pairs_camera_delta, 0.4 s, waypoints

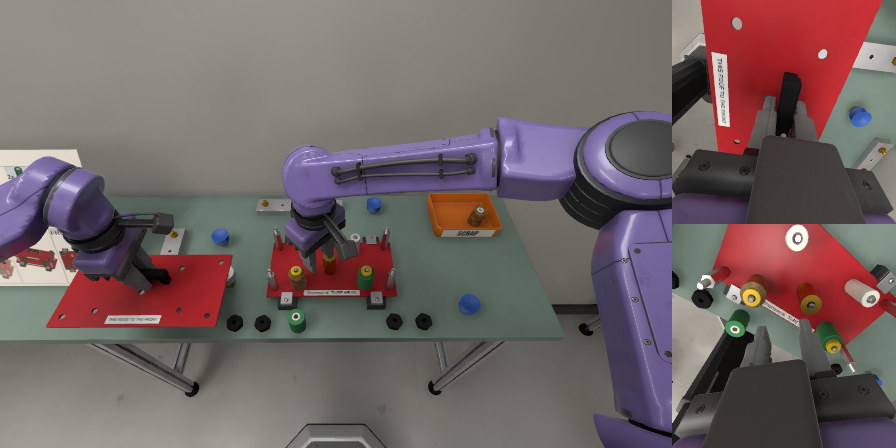R -33 63 589, 1 62 78, 70 -56 44, 34. L -339 93 545, 0 62 78, -1 -78 62, 20. Base. Head 0 52. Camera 637, 0 -62 -78

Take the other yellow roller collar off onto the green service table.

R: position x=-48 y=+22 z=+26 rotation rx=+0.2 ry=-0.5 rz=+0.4 grip=+4 | L: position x=+1 y=-1 z=-2 rotation rx=-0.1 ry=+0.0 rz=+0.0 grip=-20 | base forward=+0 left=+0 turn_left=+0.0 | head pan=-0.1 tilt=-0.1
